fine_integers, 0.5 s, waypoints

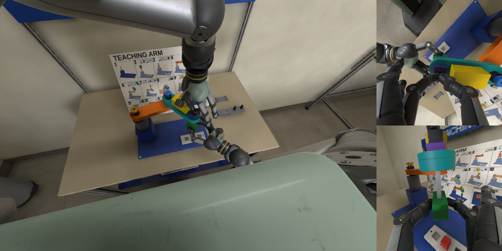R 407 -105 965, 78 63 0, 63 -78 -1, 19, tips 0 -18 144, 23 87 141, 0 18 146, -23 78 145. L 409 -106 1093, 0 0 -100, 77 64 0, 0, tips 0 6 143, 23 -77 146, 0 -4 145, -23 -77 146. Base. Camera 118 -17 1487, 49 -11 -86, -22 -98 0
40664,-10485,96469,-18330,-6358,-18256,1876,0,-1809,14378,2303,8721,14112,0,1837,14628,-2303,7758,14493,40932,-10554,109256,13402,28412,37,0,0,641,14255,2303,-7713,14566,0,-368,14511,-2303,-7731,14559,0,0,0

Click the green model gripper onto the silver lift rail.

40661,-10375,96306,-18261,-6351,-18313,386,0,1079,12851,2303,8747,14096,0,-2589,11832,-2303,7767,14486,40894,-10444,109157,13409,28425,46,0,0,-2024,12587,2303,-7706,14589,0,3735,11254,-2303,-7722,14582,-1,2,2
